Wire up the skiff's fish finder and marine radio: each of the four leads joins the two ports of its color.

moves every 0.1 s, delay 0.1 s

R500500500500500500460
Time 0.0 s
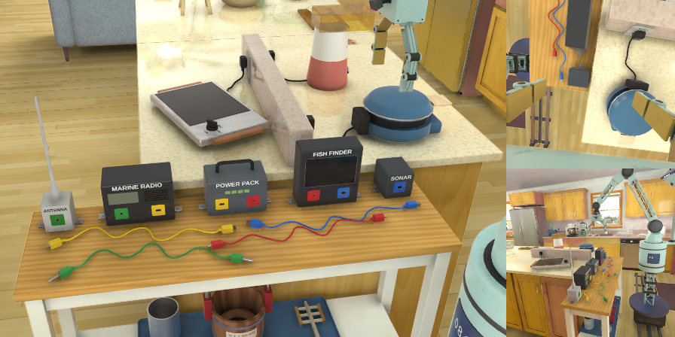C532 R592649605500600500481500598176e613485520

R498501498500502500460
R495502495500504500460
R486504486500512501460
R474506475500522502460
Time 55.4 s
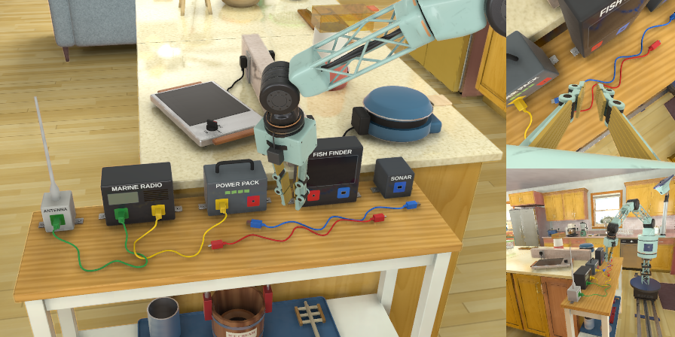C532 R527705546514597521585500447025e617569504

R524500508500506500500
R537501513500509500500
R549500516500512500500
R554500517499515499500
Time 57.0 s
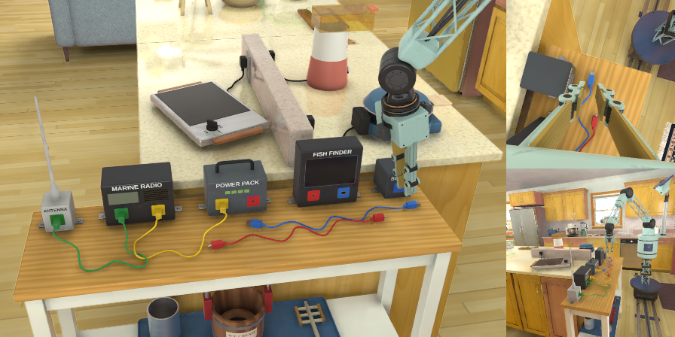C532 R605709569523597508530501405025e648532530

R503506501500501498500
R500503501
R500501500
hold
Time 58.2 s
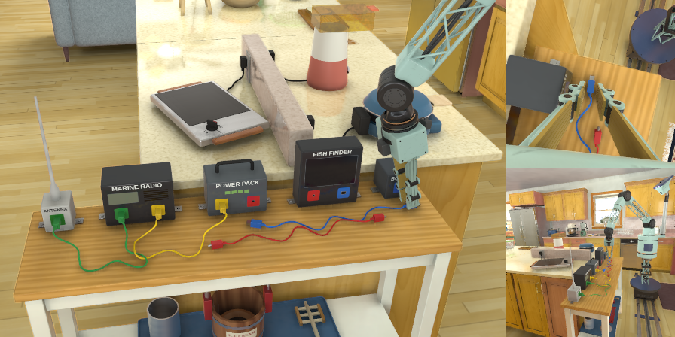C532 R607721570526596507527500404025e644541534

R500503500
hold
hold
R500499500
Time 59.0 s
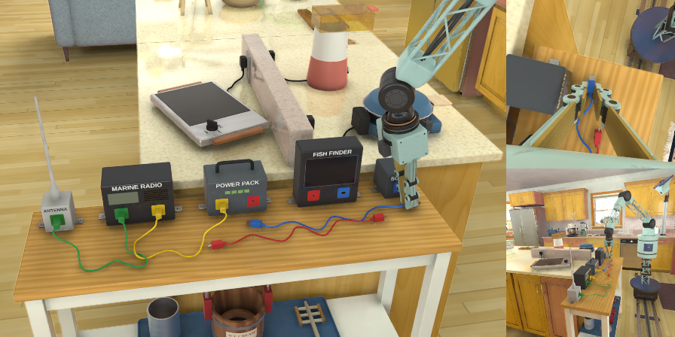C532 R607721570525597507527500404014e644541534

R502482489500482499500
R502488487500471499500
R501495488501464499500
R500498491500461500500
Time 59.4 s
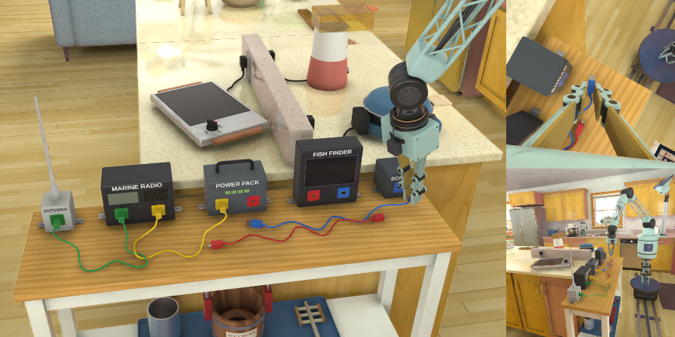C532 R608714565521597515558500418014e646533527

R499500495500460500500
R500500498500460500500
R499499501500461500500
R498500504500461500500
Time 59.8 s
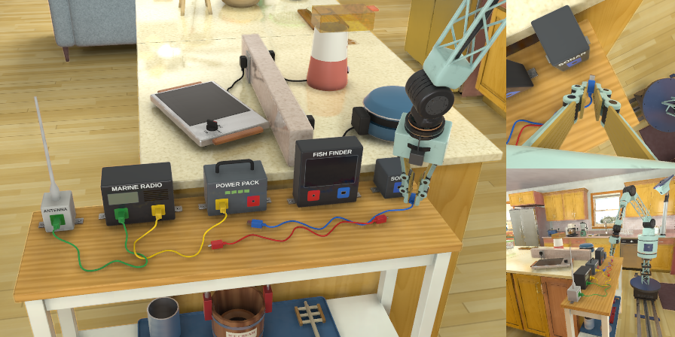C532 R608714563509597525594500467014e648528521

R497501508499466500500
R497502511500473500500
R497503512500483500500
R498503510500492500500
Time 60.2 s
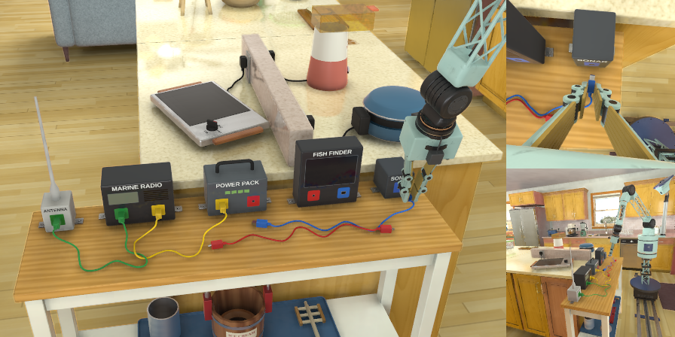C532 R606715567497597526599500514014e652525524

R499502506500497500500
R499501503
hold
hold
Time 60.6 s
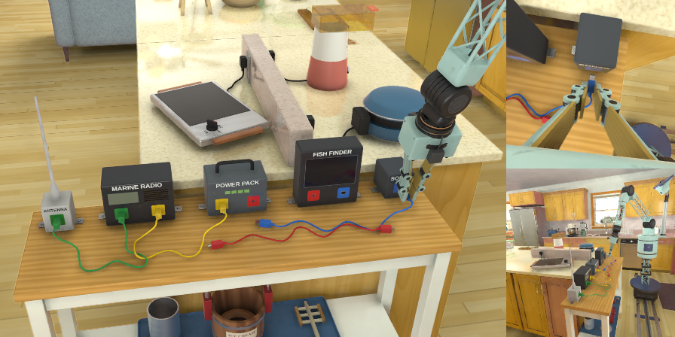C532 R606716569495597525598500518014e652526527

hold
R500499502
R499499504501501500500
R499500506
R498500508
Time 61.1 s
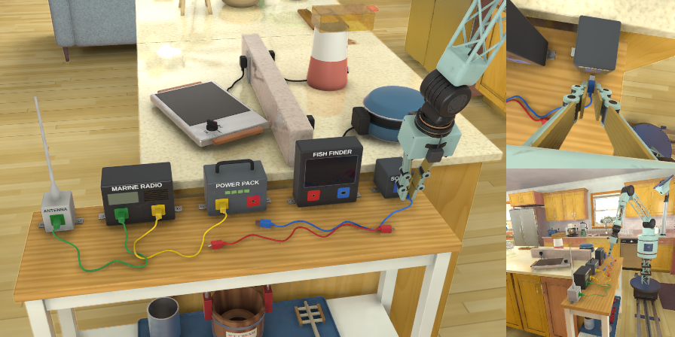C532 R606715570496596526598500517014e652526527

R498499511
R498499511
R497499512501500501500
R497499512
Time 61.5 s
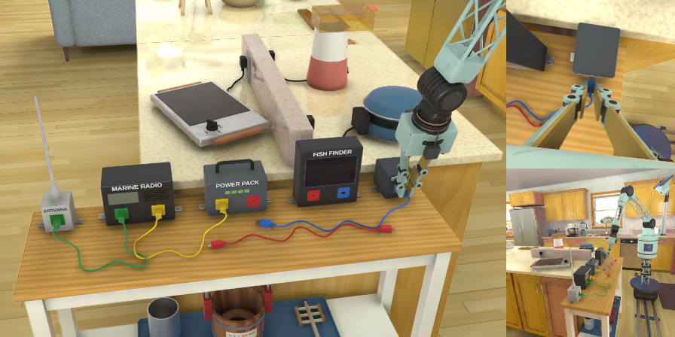C532 R605716574496597525598500517014e653527529

R497499513
R496499513
R496500512
R497500509
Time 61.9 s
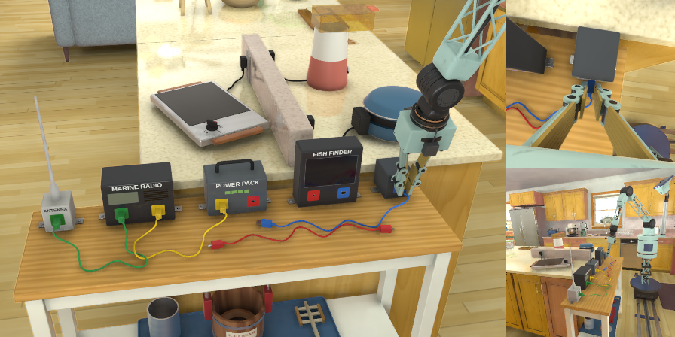C532 R605715576496597523598500518014e653527531

R498500506
R498499503
R499500501
R500499500
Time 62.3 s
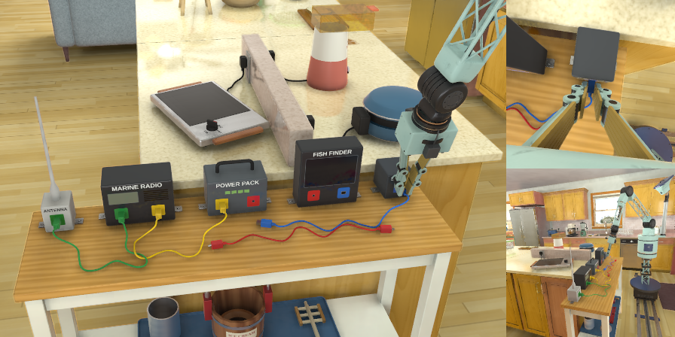C532 R605716575494596527598501518014e653527530

hold
hold
hold
R500499501499500499514
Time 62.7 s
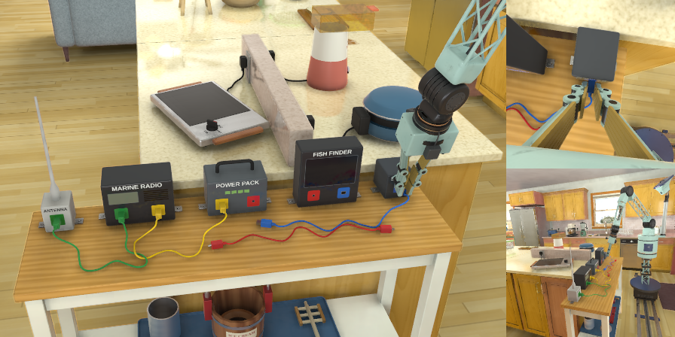C532 R605716575495596526598500518014e653527530

hold
hold
hold
R500499499
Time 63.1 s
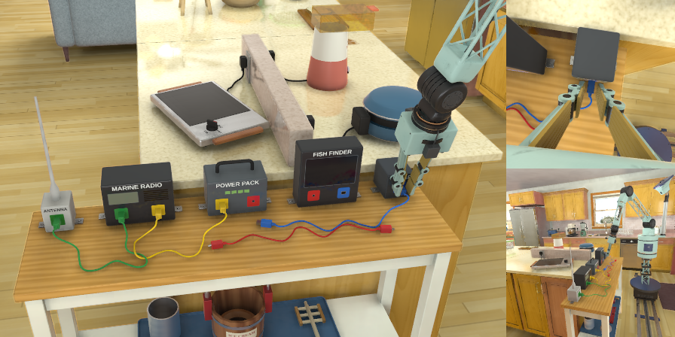C532 R605716576495596526598500518028e653527530

R500497498
R500493497
R500486493500503500500
R500479489500507499500
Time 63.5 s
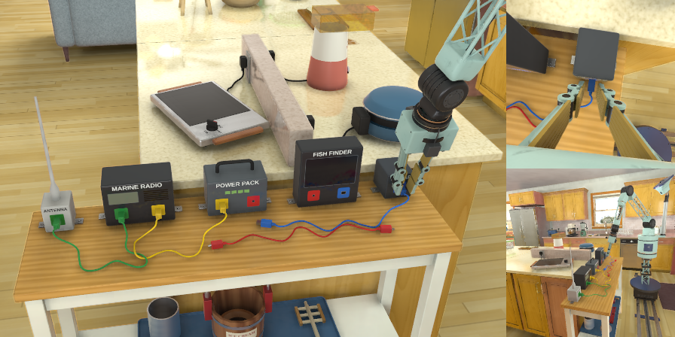C532 R605713575495596526598500518028e654526529

R496480483500516499500
R490487479500527500500
R486494478500535499500
R484499478499538499500
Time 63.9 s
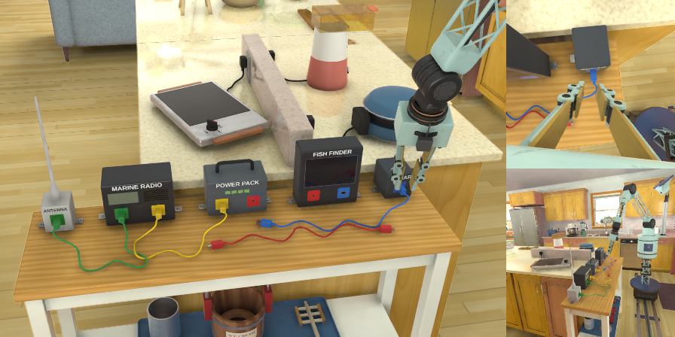C532 R602706567503596527599501487028e654521522

R483502478499540500500
R483502478500540500500
R483502477500540500500
R484502478499540500500
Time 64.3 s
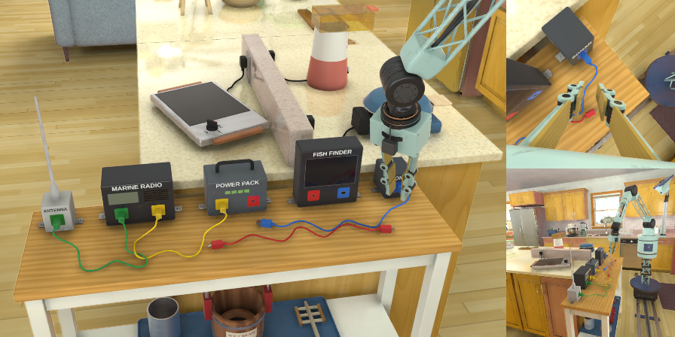C532 R595706557518596520574500433028e646528516

R484502479499540501500
R483503479499539501500
R485506481499534501500
R488510485499528501500
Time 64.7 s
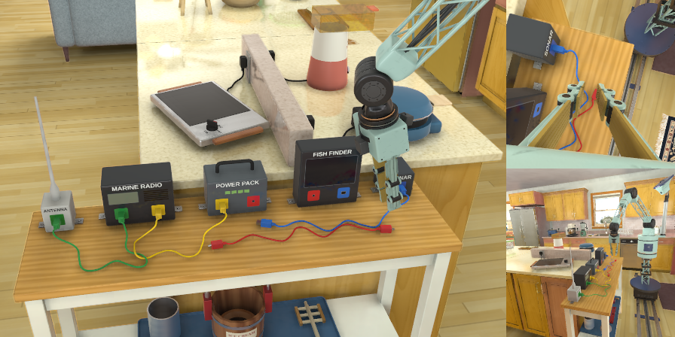C532 R587707548526596507523501403028e639536516

R493512490499519501500
R496512495499510501500
R499509499
R500505500
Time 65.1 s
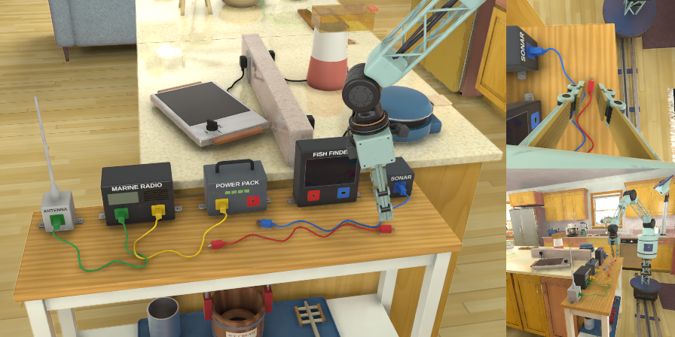C532 R584712544527596500498501400028e636541517

hold
R500500500
hold
hold
R500506500
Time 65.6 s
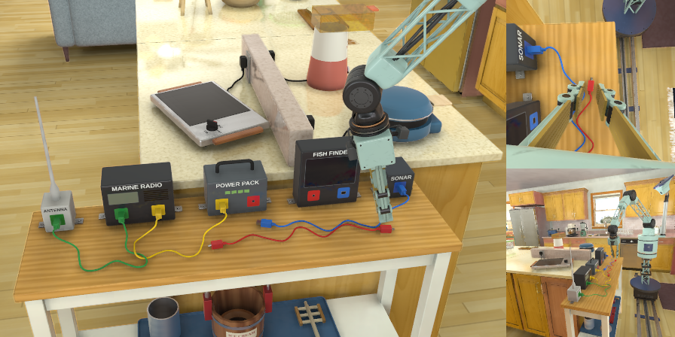C532 R584712544526597500498500400028e636542518

R501513500
R501520500500500500503
R500521500
R500517500
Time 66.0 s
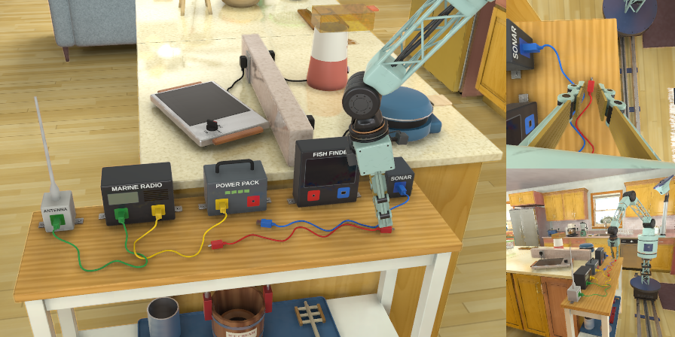C532 R584717544526597500498500400028e634545518

R500509500500500500469
hold
R500501500500500501500
hold
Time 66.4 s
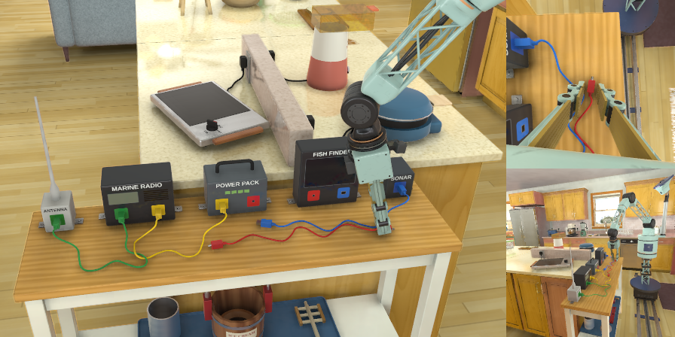C532 R584722544526596499498500400022e632549519

hold
hold
R500499500
R500496500
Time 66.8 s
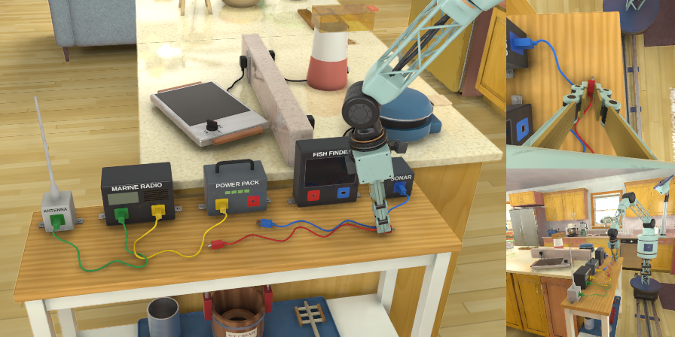C532 R584722544526597500498500400014e632548519

R500491500
R497481500500497500500
R494474501500492500500
R486476504500482499500
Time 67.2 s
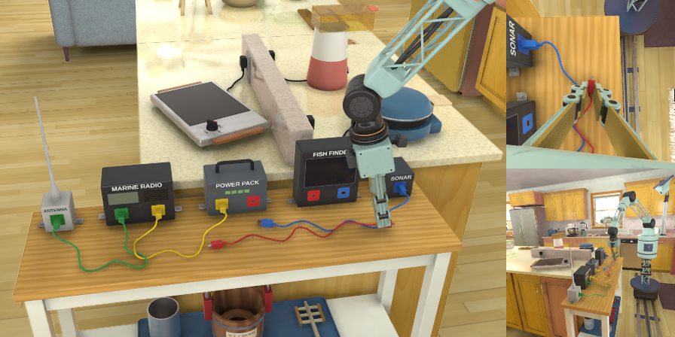C532 R584716544525597500502500400014e634545518

R478485506500472499500
R472493508501465499500
R470498508501461500500
R469500508501459501500
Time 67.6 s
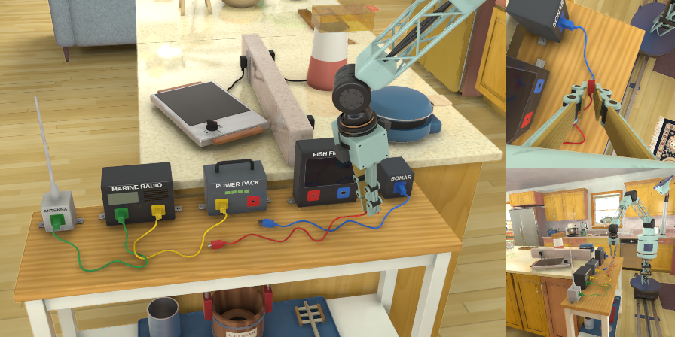C532 R574710547524597510544499410014e633544514

R469501509501459502500
R469501509501459502500
R468501509501459502500
R468501508501459502500
